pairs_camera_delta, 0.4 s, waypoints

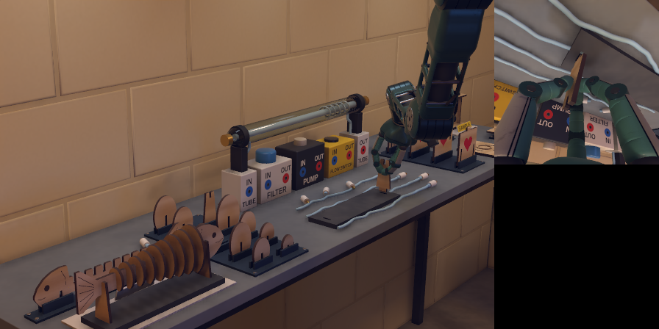R 366 13 2151, -27 85 45, -67 17 -73, 0, tips 0 -13 152, 5 3 150, -6 3 151. Base. Camera 711, 0 -96 -29

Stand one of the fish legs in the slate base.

position x=+0 y=+17 z=+6 rotation rx=+0.0 ry=+0.1 rz=-0.5 grip=+38 thumb thumb_x=+1 thumb_y=+35 thumb_z=-25 index index_x=-33 index_y=-27 index_z=-43 middle middle_x=+22 middle_y=-20 middle_z=-20 | base forward=+0 left=+0 turn_left=+0.0
